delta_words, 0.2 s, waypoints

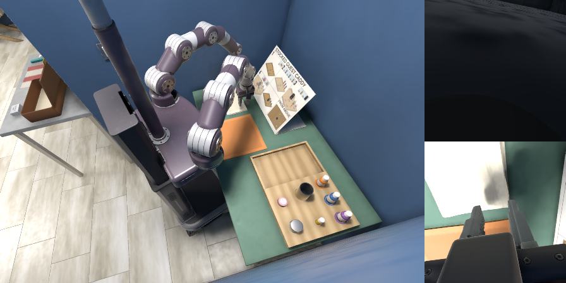R 121 913 862, -4 100 0, 97 4 26, 36. L 66 915 1071, -6 100 0, 97 5 25, 36. Base. Camera 973, -6 84 54, 100 7 0

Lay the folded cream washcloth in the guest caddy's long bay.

R right 6 down 21 away 1 tipaway 0 L right 5 down 20 away 3 tipaway 0 B500500500
